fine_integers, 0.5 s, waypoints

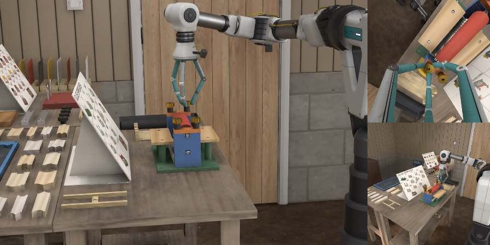R 480 -407 162, 0 0 -100, 99 15 0, 23, tips 0 -18 199, 15 10 199, -15 9 199. Base. Camera 756 1594 588, -13 -96 -24, -99 14 -2
47995,-40699,16229,20507,23783,48,2272,0,-1798,19901,1502,978,19912,-1501,876,19887,0,0,0

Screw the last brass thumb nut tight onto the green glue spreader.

47989,-40725,16297,29904,9632,22,788,0,-992,19697,690,279,19609,-776,322,19690,9,-14,3
